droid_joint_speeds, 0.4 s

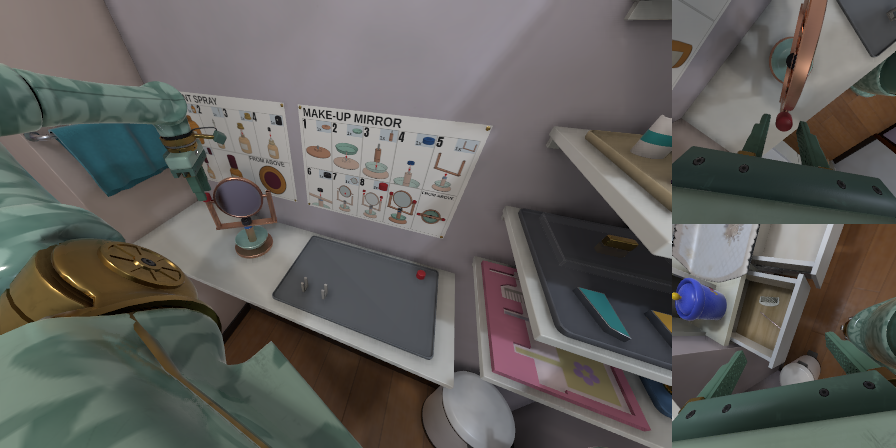R joints 109 22 -147 134 103 -88 86, 262 -271 954, -4 -54 -84, -75 57 -33, 110. L joints 35 116 -52 88 140 -88 -35, 250 668 1126, 1 0 -100, -60 -80 -1, 38. Torso joints 410. Base. Head 42 41. Camera 106 57 1456, 56 51 -65, 67 -74 0

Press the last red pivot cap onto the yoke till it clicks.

[0.00, 0.00, 0.00, 0.00, 0.00, 0.00, 0.00, 0.00, -0.18, 0.23, 0.41, 0.00, 0.37, -0.39, 0.26, 0.66, 0.000, 0.000, 0.000, 0.000, 0.00, 0.00]
